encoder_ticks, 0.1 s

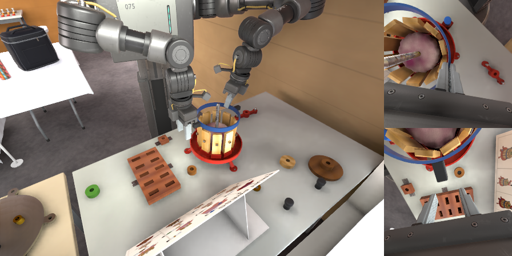R joints 96 -8 -109 85 -71 8 75, 479 45 186, 0 0 -100, 95 31 0, 44. L joints 99 47 -112 129 -65 6 -146, 378 251 201, -15 -19 -97, -70 71 -3, 2. Torso joints 787. Base. Camera 1011 -44 669, -74 16 -65, 24 97 -3
3143,1955,809,3012,1243,2139,2906,44,3180,2582,771,3511,1309,2118,392,2,787,0,0,2048

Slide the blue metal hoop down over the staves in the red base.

3133,1918,808,2979,1242,2140,2910,44,3159,2568,764,3488,1310,2116,376,0,787,0,0,2048
